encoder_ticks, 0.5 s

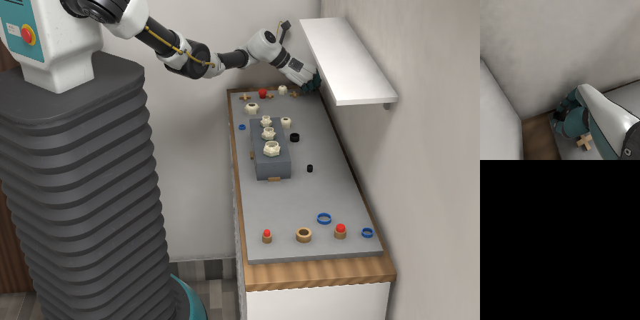R joints 41 -3 36 -50 -56 122, 672 -291 32, 53 1 -85, 3 -100 1, 7, tips 15 31 124, 15 64 125, 7 43 74, -10 40 66, -21 39 60. Torso joints 440. Base. Camera -725 -1128 796, 65 53 -54, 62 -79 -3
2519,2009,2453,1475,1406,3440,7,15,31,124,15,64,125,7,43,74,-10,40,66,-21,39,60,440,0,0,2048

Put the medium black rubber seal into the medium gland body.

2510,2007,2494,1488,1383,3412,0,16,37,123,16,57,124,7,43,71,-10,40,62,-20,39,56,440,0,0,2048
